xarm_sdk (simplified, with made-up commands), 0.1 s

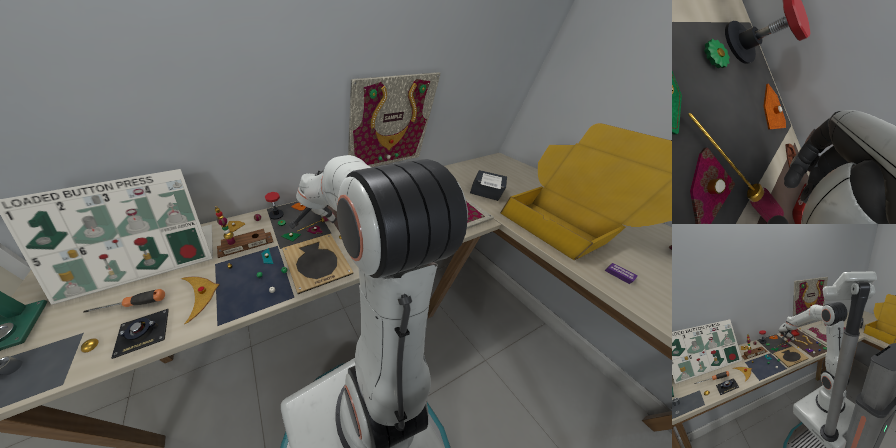R 651 -170 34, 7 -52 -85, 100 8 4, 19, tips 24 38 155, 24 96 156, 9 62 105, -14 57 94, -30 56 85. Base. Camera 16 118 595, 67 -34 -66, -45 -89 0
arm.set_servo_cartesian([651.1, -170.0, 33.9, 177.5, 31.8, 93.1])
arm.set_gripper_position(122)
arm.move_thumb(24.0, 37.8, 154.8)
arm.move_index(24.1, 95.5, 156.1)
arm.move_middle(8.9, 61.7, 105.4)
arm.move_ring(-14.0, 57.1, 93.7)
arm.move_little(-30.0, 55.6, 84.8)
base.move(0.0, 0.0, 0.0)

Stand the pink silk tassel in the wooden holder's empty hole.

arm.set_servo_cartesian([652.5, -167.5, 30.7, 177.4, 38.3, 95.0])
arm.set_gripper_position(123)
arm.move_thumb(24.5, 37.8, 154.1)
arm.move_index(23.9, 94.7, 155.6)
arm.move_middle(8.8, 61.5, 106.0)
arm.move_ring(-14.0, 57.1, 93.8)
arm.move_little(-29.4, 55.6, 84.8)
